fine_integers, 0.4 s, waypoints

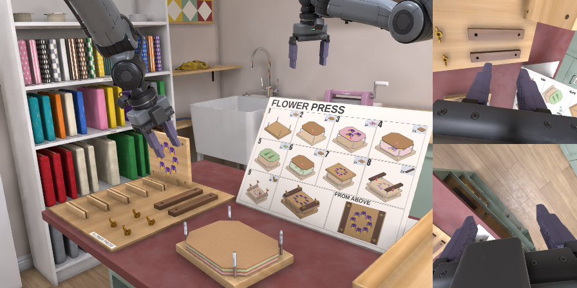R 662 -126 1200, 16 -3 -99, -2 -100 3, 94. L 434 374 1032, 13 -36 -92, 37 -85 38, 40. Base. Camera -509 491 1286, 94 -24 -26, -26 -96 -4
66232,-12585,119951,30998,-282,2518,9400,43406,37408,103195,26953,5522,843,3971,0,0,0

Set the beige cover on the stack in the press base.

66229,-12588,119961,31008,-281,2513,9400,59402,34620,105598,30301,7751,2578,3971,-10,-10,1
